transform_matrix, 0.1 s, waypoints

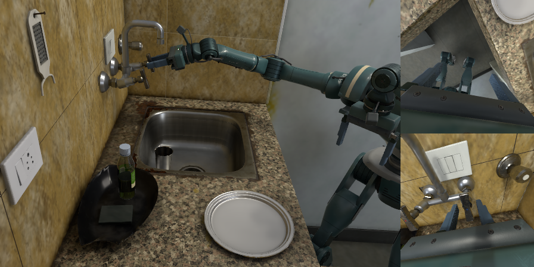R 502 -783 1115, 67 -67 -31, -70 -71 1, 41. L 347 -63 1059, 0 0 -100, 0 -100 0, 110. Camera 1224 161 1554, -62 -58 -52, -71 70 7
right matrix: 0.227 -0.702 0.675 0.502 -0.206 -0.712 -0.672 -0.783 0.952 0.013 -0.306 1.115; gripper: 0.041
left matrix: 1.000 0.000 -0.001 0.347 0.000 -1.000 0.000 -0.063 -0.001 0.000 -1.000 1.059; gripper: 0.110

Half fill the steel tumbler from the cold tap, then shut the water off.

right matrix: 0.234 -0.703 0.671 0.502 -0.207 -0.711 -0.672 -0.782 0.950 0.018 -0.312 1.115; gripper: 0.001
left matrix: 1.000 0.000 -0.001 0.347 0.000 -1.000 0.000 -0.063 -0.001 0.000 -1.000 1.060
